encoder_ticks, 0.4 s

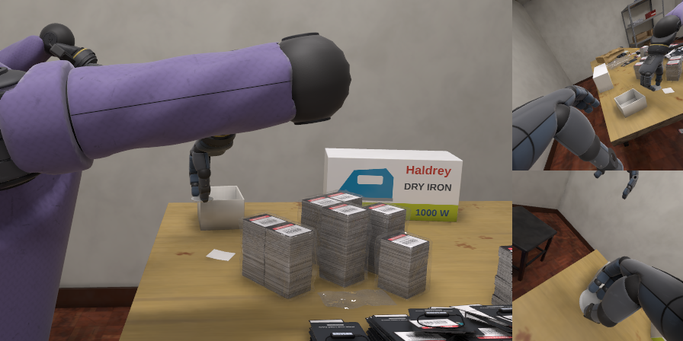R joints 119 43 -104 113 86 -46 18, 546 -99 91, -1 0 -100, 57 82 0, 19, tips 16 19 106, 26 54 107, 7 54 107. L joints 95 55 -56 109 94 -66 20, 568 184 213, -5 -34 -94, -79 59 -16, 83, tips 17 11 104, 26 -92 107, 7 -92 107. Torso joints 160. Camera -75 -767 326, 74 64 -21, 66 -75 1
3402,2533,868,3331,3031,1523,2256,19,16,19,106,26,54,107,7,54,107,3125,2679,1413,3286,3122,1294,2275,83,17,11,104,26,-92,107,7,-92,107,160

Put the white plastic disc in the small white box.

3368,2377,899,3112,3053,1511,2239,4,18,34,103,26,46,104,7,49,105,3125,2680,1414,3286,3122,1294,2275,83,17,11,104,26,-92,107,7,-92,106,160
